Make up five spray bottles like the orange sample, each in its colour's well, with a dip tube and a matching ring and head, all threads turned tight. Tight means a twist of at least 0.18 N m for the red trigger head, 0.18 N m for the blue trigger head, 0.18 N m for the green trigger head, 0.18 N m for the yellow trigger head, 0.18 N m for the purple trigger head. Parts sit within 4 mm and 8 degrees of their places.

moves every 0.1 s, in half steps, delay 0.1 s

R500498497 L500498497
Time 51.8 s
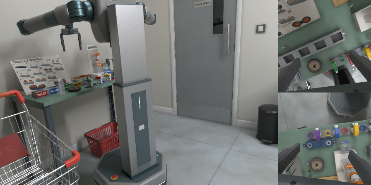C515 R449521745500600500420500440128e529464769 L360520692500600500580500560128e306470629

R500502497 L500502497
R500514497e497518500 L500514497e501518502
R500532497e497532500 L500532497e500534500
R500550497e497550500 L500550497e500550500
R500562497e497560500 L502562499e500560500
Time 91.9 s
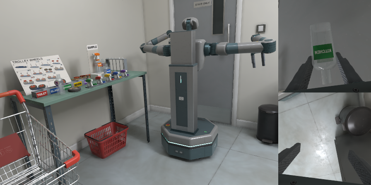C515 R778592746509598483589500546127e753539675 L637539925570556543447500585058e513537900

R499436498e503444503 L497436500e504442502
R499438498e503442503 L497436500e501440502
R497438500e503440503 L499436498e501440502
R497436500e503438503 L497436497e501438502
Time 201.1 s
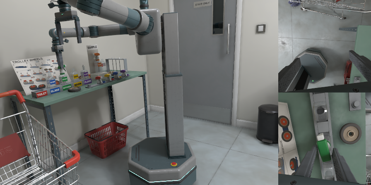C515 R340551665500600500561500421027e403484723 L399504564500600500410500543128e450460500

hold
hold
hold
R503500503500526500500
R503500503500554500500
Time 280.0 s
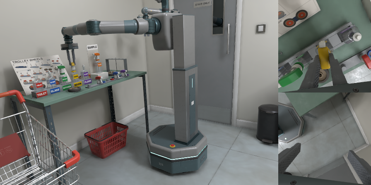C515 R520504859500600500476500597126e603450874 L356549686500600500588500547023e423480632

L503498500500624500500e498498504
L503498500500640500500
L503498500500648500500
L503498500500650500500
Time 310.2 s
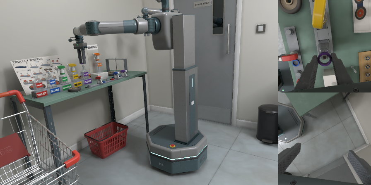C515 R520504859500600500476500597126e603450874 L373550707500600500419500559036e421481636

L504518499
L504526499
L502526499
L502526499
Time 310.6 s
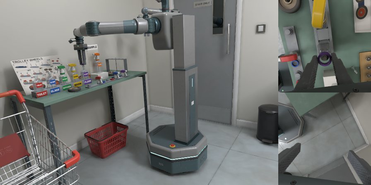C515 R520504859500600500476500597126e603450874 L373553707500600500419500559036e421482636

L502526499
L503532500
L503538500
L503536500
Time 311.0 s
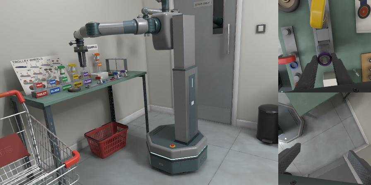C515 R520504859500600500476500597126e603450874 L373559707500600500419500559036e420484636

L502528499
L502518499
hold
hold
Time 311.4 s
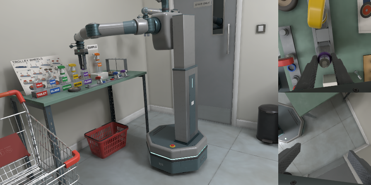C515 R520504859500600500476500597126e603450874 L373563707500600500419500559036e420486636

hold
L504498499500500500512
hold
hold
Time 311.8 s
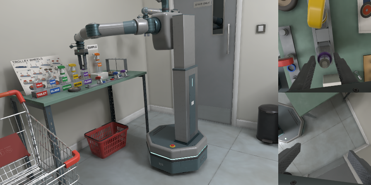C515 R520504859500600500476500597126e603450874 L373563707500600500419500559048e420486636

hold
L502494499
L502484499
L500466500
L503436500
L507412502500498500500
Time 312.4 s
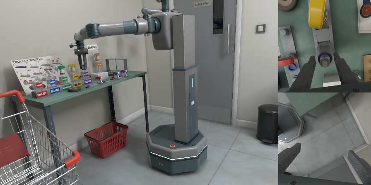C515 R520504859500600500476500597126e603450874 L373560707500600500419500559048e421484636

L526408512500488500500
L549418524500474500500e500468503
L584448545500456500500
L609476560500440500500
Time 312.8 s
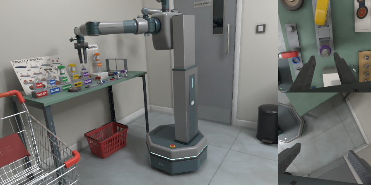C515 R520504859500600500476500597126e603450874 L377547709500600500415500552048e421480635

L630506572500430500500
L638524575500426500500
L642538577502424499500
L642546577502424499500e479514553
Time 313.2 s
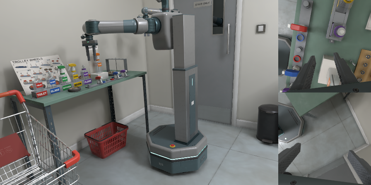C515 R520504859500600500476500597126e603450875 L396547720499600500402499517048e419481639

L641552576502424499500e479516562
L639556574500424497500e474516576
L638558575502424499500
L638560575502424499500
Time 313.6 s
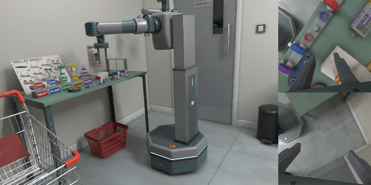C515 R520504859500600500476500597126e603450875 L418556733499600499403499476048e416483650

L637560574502426499500
L635560572502426499497
L625554566502432499497
L610548557502440499500e494544606
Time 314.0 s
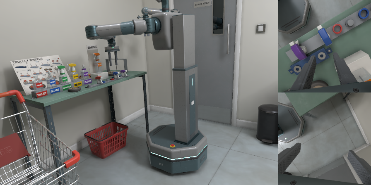C515 R520504859500600500476500597126e603450874 L440566745499600499421499439045e412490668

L583536543502454499500e498530582
L558524530502468499500e499522555
L534512516502482499500
hold
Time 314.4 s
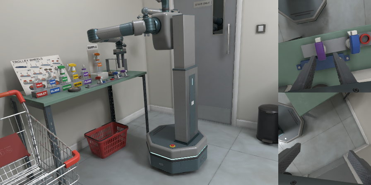C515 R520504859500600500476500597126e603450874 L453572752500600499438499422045e412494679

hold
hold
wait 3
L499498496
hold
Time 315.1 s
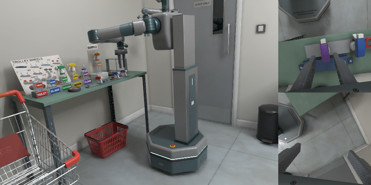C515 R520504859500600500476500597126e603450874 L454572753500600500440500420045e412495679

L499500496
hold
hold
L500512497
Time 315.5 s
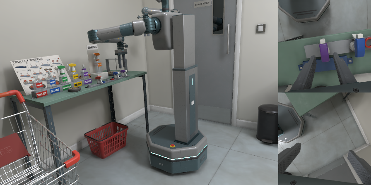C515 R520504859500600500476500597126e603450874 L454572752500600500440500420045e412495679

L502528496500500500493
L502544496
L502552496
L500546497
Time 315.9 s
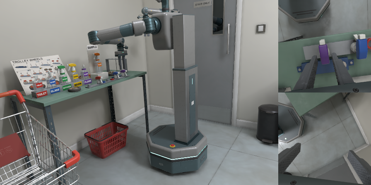C515 R520504859500600500476500597126e603450874 L454578752500600500440500420038e413498679

L500536497
L502520499
L502510499501500502462
L502502499
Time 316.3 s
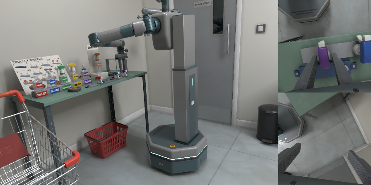C515 R520504859500600500476500597126e603450874 L454583752500600500440500420024e413501679

hold
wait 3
L502496499
L502484499
L497464497
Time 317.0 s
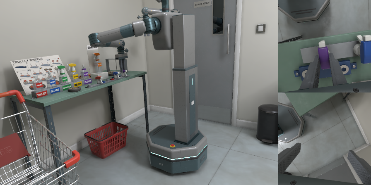C515 R520504859500600500476500597126e603450874 L454583752500600500440500420023e413501679

L487430490500506500500e493452485
L471402480500514500500e491428464
L441388463500528500500
L413386448499540498500
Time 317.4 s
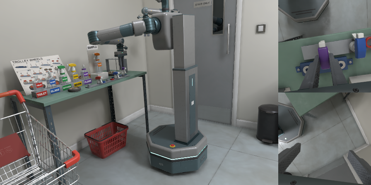C515 R520504859500600500476500597126e603450875 L451572751499600500436500423023e412492674

L388396434499550498500
L375408427500556500500
L368418422500558500500
L363428419498562501500
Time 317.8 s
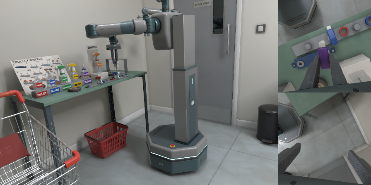C515 R520504859500600500476500597126e603450875 L436557742500600500420500440023e413484660

L361434417498564501500
L359438417498564501500e524476426
L359442417500564503500e523476437
L356446417501566502500
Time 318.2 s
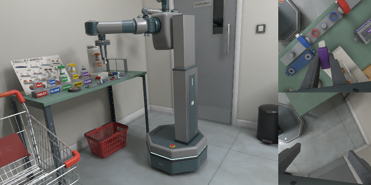C515 R520504859500600500476500597126e603450875 L411545728500600500403500474023e418479642

L354452415500566503500
L357460416498566501500
L365478422498562501500
L380494431498556501500
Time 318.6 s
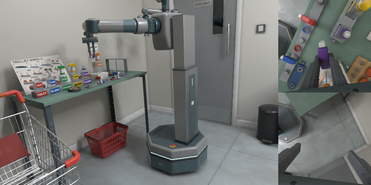C515 R520504859500600500476500597126e603450874 L387538715501600500400501510023e421477636

L413514448500542503500
L446526467500526503500
L475524482
hold
